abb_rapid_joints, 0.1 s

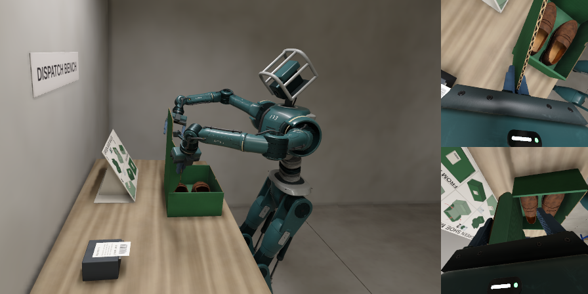R joints 112 56 -122 74 -47 65 -88, 559 -323 282, 18 48 -86, -98 -1 -21, 90. L joints 96 48 -97 82 112 -66 -41, 565 206 272, 16 -44 -88, -94 -34 0, 2. Torso joints 447. Base. Camera 688 1341 733, -23 -93 -29, -97 21 10
T_ROB_R: MoveAbsJ [112.0,55.8,-121.7,74.4,-46.8,64.8,-87.9], vmax, fine, tool0;
T_ROB_R: g_MoveTo 90.1;
T_ROB_L: MoveAbsJ [96.1,48.0,-96.9,81.8,112.0,-66.4,-40.9], vmax, fine, tool0;
T_ROB_L: g_MoveTo 2.4;
Set_torso [447.1];
Set_base [0.0,0.0,0.0];

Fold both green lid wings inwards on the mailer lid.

T_ROB_R: MoveAbsJ [112.7,60.9,-121.3,80.3,-46.5,63.8,-87.8], vmax, fine, tool0;
T_ROB_R: g_MoveTo 90.0;
T_ROB_L: MoveAbsJ [99.7,51.3,-101.2,93.0,105.2,-60.0,-19.7], vmax, fine, tool0;
T_ROB_L: g_MoveTo 0.5;
